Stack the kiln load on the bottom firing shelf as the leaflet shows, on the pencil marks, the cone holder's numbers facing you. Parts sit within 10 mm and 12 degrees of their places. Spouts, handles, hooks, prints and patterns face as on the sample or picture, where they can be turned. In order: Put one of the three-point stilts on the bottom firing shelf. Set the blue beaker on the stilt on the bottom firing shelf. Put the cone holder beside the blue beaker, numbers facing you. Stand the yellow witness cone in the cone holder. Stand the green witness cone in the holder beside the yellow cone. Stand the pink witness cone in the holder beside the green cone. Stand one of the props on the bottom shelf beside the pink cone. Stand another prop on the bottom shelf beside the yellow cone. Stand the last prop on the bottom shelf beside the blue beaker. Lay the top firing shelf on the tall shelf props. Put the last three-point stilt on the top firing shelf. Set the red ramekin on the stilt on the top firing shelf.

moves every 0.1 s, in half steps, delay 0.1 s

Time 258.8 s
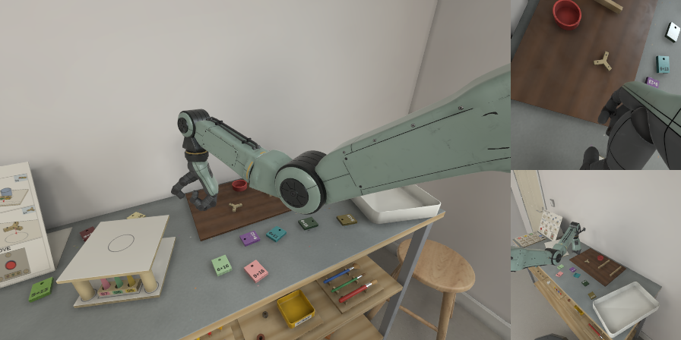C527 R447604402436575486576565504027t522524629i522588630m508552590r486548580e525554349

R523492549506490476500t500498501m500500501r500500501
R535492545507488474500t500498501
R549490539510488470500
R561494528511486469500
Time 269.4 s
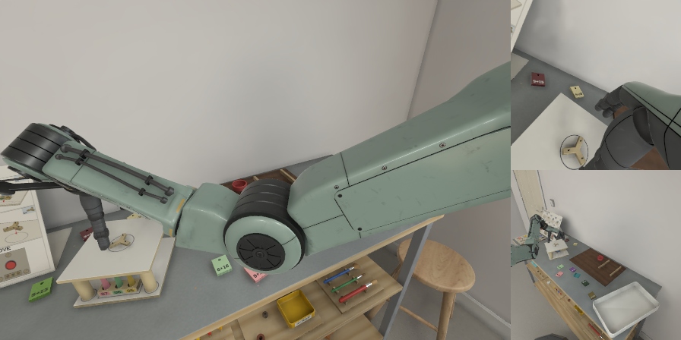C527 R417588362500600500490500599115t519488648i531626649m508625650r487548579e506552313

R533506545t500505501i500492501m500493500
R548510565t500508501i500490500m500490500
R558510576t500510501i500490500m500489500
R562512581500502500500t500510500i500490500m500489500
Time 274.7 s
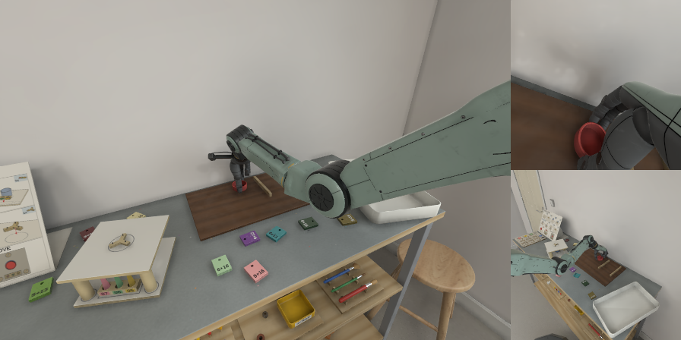C527 R484618451500600500493500600053t519517649i531589650m508590650r487548580e543565353

Ri499494500m500494499
Rt501513498i499493499m500492498r500500496
Ri499492499
Rr500500497
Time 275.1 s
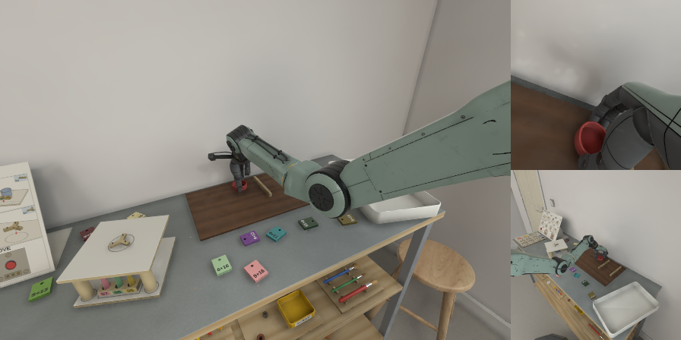C527 R484618451500600500493500600050t520520649i531589650m508590650r487548575e543565353

Rr500501497
hold
R500494500t501514498i499494499r500501497
R498472496
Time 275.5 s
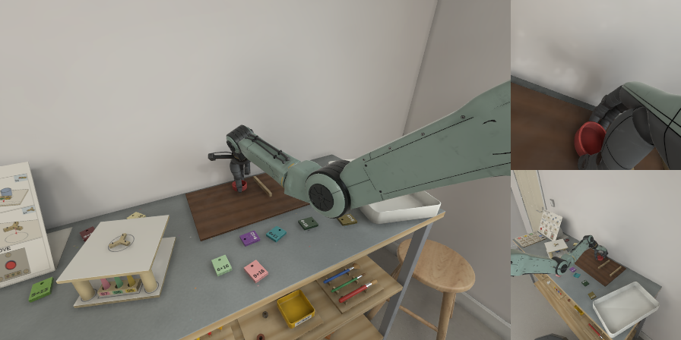C527 R484618451500600500493500600050t520519649i531588650m508589650r487549571e543565353

R492450487500496500500r500501497
R472442463500492500500
R453448436500490500500
R441458421500490500500r500502499
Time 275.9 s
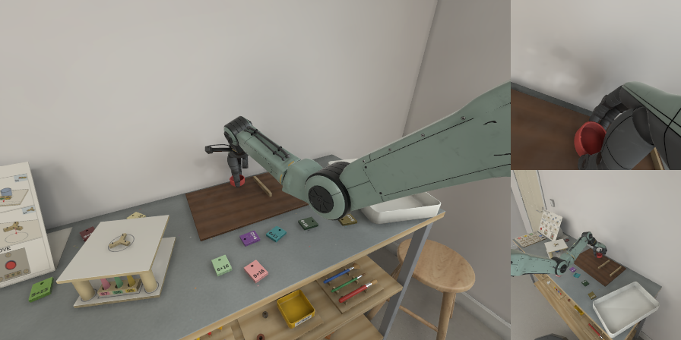C527 R481609447500600500490500599050t520519649i531589650m508589650r486550568e542566351

R439468417498488499500
R439476417498488499500
R438476416498488499500
R438474416498488499500
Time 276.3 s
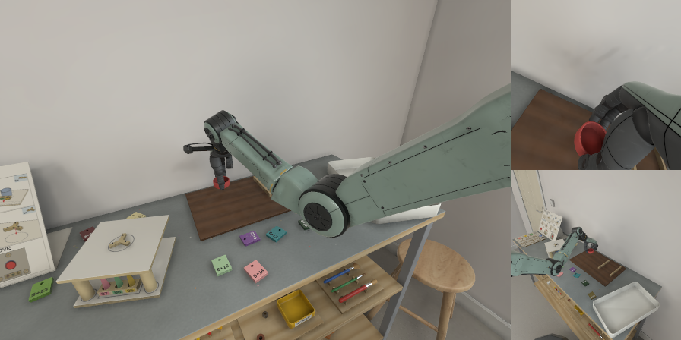C527 R468601429500600501481499598050t520519649i531589650m508589650r486552567e537569343

R438474416500490500500
R438476416499490502500
R439476417497488501500
R441474419498488499500
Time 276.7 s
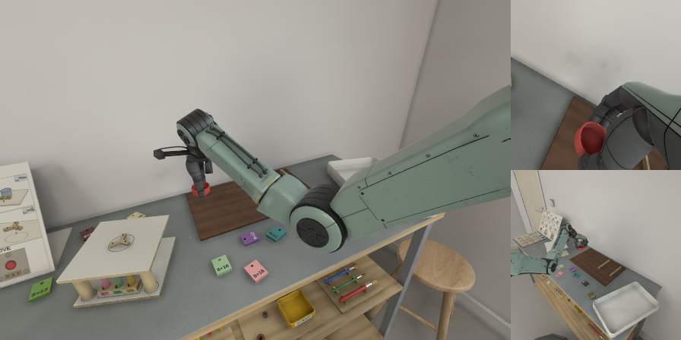C527 R454595411500600501473499596050t520519649i531589650m508589650r486552567e532569335

R439474417498488499500
R438474416500488500500
R439474417500488500500
R439474417497490501500
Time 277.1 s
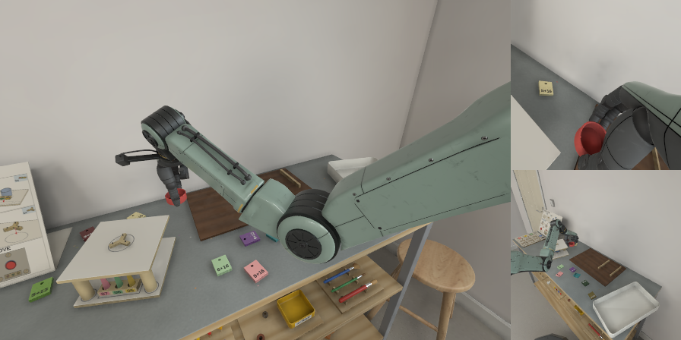C527 R440590392500600501465499594050t520519649i531589650m508589650r486552567e525567328

R439474417497490501500t502514499i499493499
R439474417500488500500
R441478419500488500500
R447488425499490502500
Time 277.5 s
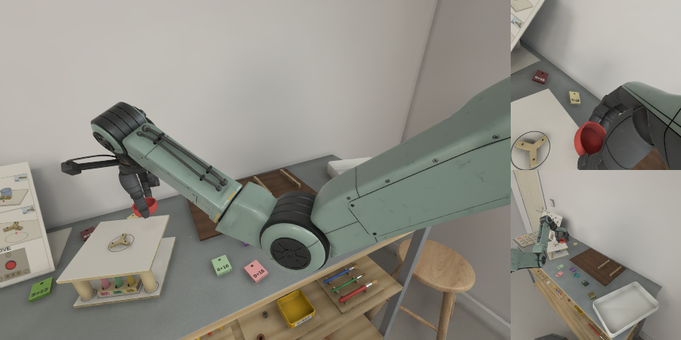C527 R427584374500600500457500590050t520519649i531588650m508589650r486552567e517563321

R453502436499492502500
R470518461500494500500
R488530485500496500500
R499522497499498502500
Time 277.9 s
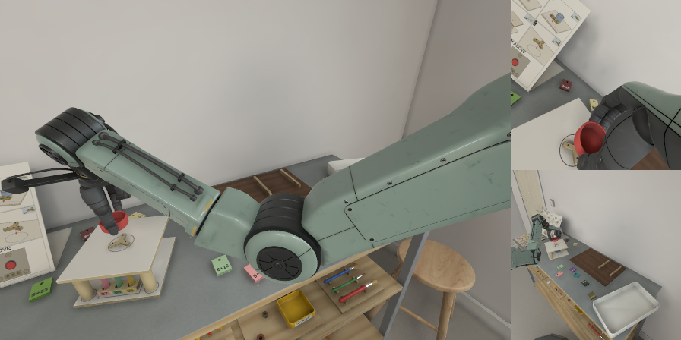C527 R417584360501600500451500587050t521519649i531589650m508589650r486552567e512559315

hold
hold
hold
R500518500502500501500
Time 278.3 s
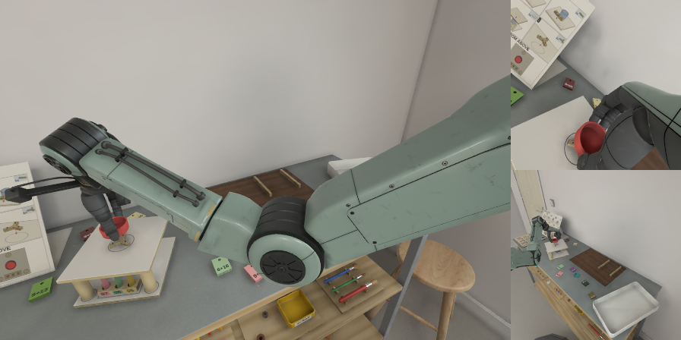C527 R416587359500600500450500587050t521519649i531589650m508589650r486552567e513561314

R501534503503500502500
R502530501503500502500
R500518500
R500510500
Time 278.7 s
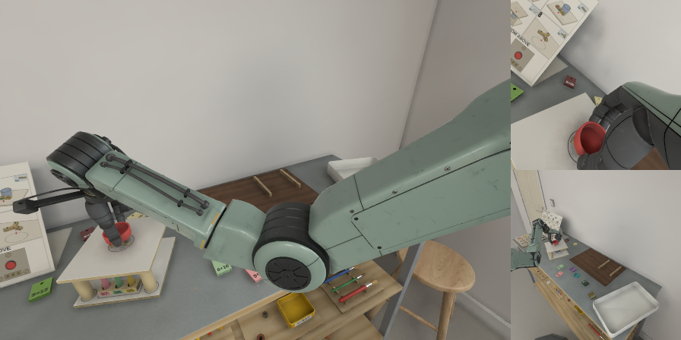C527 R416592360499600502450498587050t521519649i531589650m508589650r486552567e515563314

hold
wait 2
Rt500510498i500495499m500495499
Rt500503500i500498500m500498500
Rt500499500i500501500m500501500
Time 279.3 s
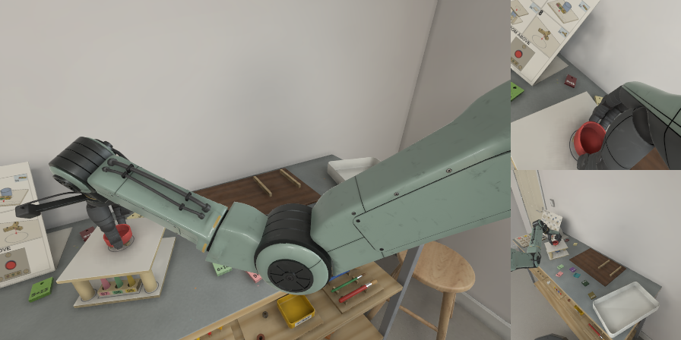C527 R416594360499600502450498587050t521519649i531589650m508589650r486552567e515563314

hold
Ri500501500m500501500
Rt500499500i500501500m500501500
Rt500497500i500503500m500503500
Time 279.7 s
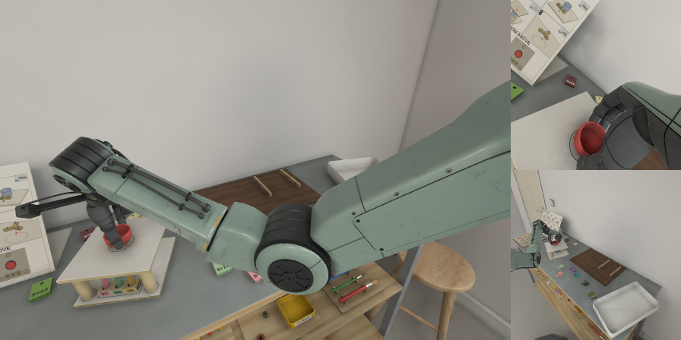C527 R416594360499600502450498587054t521517649i531590650m508590650r486552567e515563314

Rt500494500i499508500m500508500r500498503
Rt499496500i500507500r500497507
Rt499499500r500497508
R500494500r500498508
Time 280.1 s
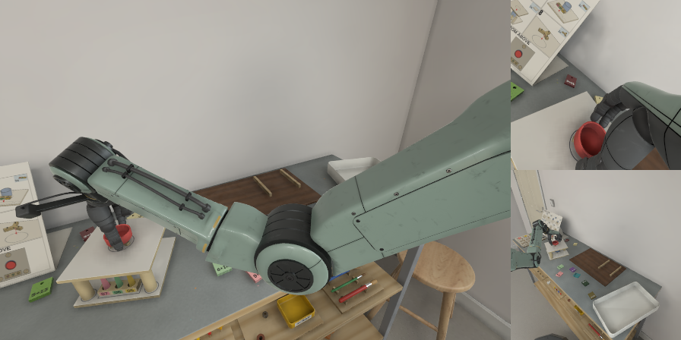C527 R416594360499600502450498587066t520513649i531597650m508598650r487549572e515563314

R500470500
R504444498r500500503
R521426490r500500502
R544422481
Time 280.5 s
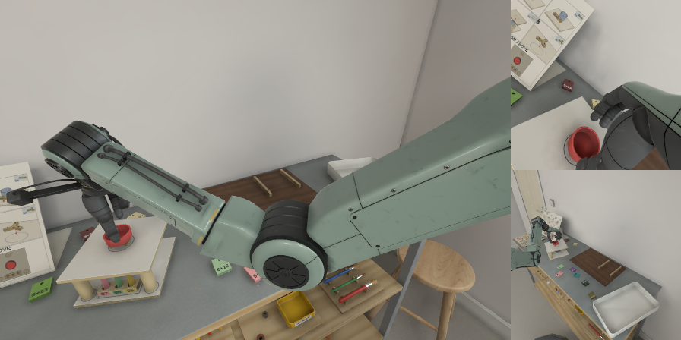C527 R417585359498600502450497587066t520513649i531598650m508598650r487548579e514562314

R565440470r500500501
R582462463
R579476463
R566480469
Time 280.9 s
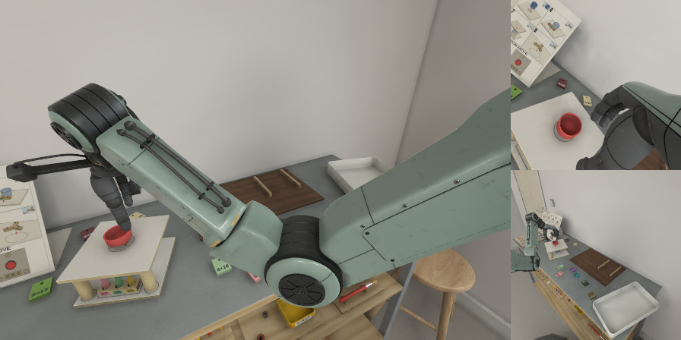C527 R432573352497600502450497587066t520513649i531598650m508598650r487548580e518567311

R540488483
R513498494
hold
hold
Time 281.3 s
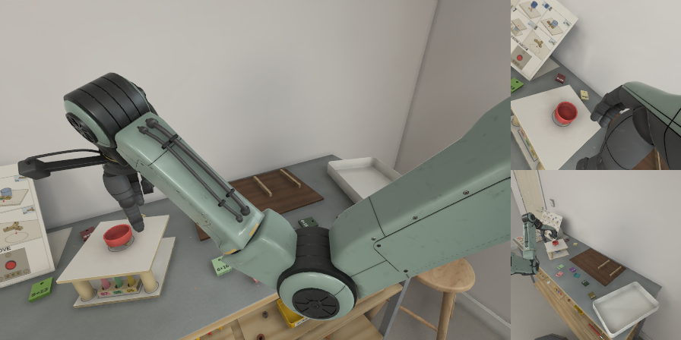C527 R439571349498600502450497587066t520513649i531598650m508598650r487548580e522571309

hold
hold
hold
hold
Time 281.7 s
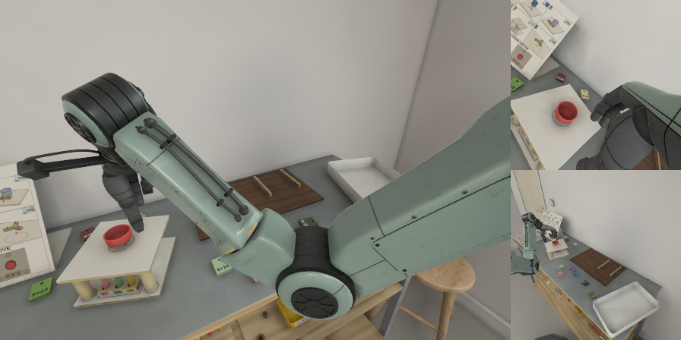C527 R439571349499600502450498587066t520513649i531598650m508598650r487548580e522571309

hold
hold
hold
hold
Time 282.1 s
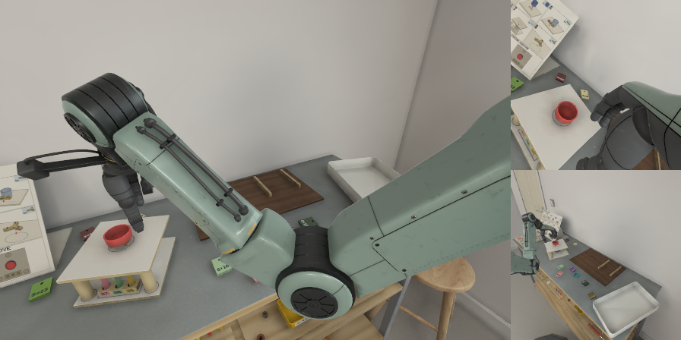C527 R439571349499600502450498587066t520513649i531598650m508598650r487548580e522571309

hold
hold
hold
hold
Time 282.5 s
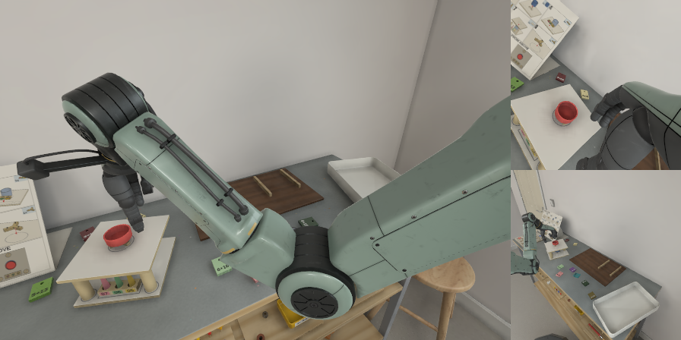C527 R439571349499600502450498587066t520513649i531598650m508598650r487548580e522571309

done
